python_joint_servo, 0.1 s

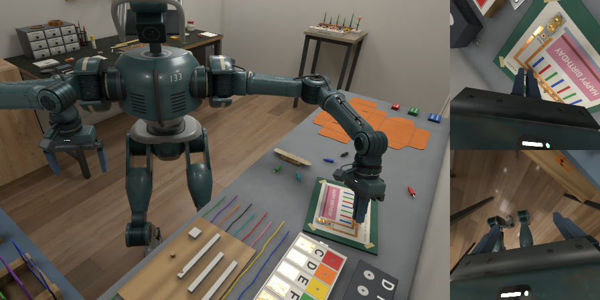R joints 106 55 -88 122 -74 98 -112, 363 -204 132, 0 0 -100, 0 -100 0, 110. L joints 101 69 -106 68 98 -69 -94, 538 535 41, 30 -3 -95, -95 3 -30, 6. Torso joints 265. Base. Camera 1031 80 635, -81 13 -57, 14 99 3
right.servo_j([1.851, 0.963, -1.538, 2.133, -1.293, 1.706, -1.950])
right.gripper.move(0.110)
left.servo_j([1.755, 1.208, -1.843, 1.191, 1.706, -1.199, -1.639])
left.gripper.move(0.006)
torso.move(0.265)
base.move(0.000, 0.000, 0.000)

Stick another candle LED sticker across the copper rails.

left.servo_j([1.743, 1.185, -1.846, 1.175, 1.711, -1.217, -1.631])
left.gripper.move(0.008)
